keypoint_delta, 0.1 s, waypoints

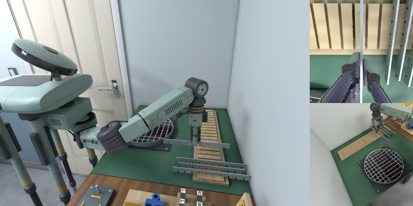R 147 479 638, 1 100 -1, -23 -1 -97, 4. Base. Camera 1444, -3 41 91, 100 7 0

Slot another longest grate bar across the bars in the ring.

R442500561496500497498501505 B500499500
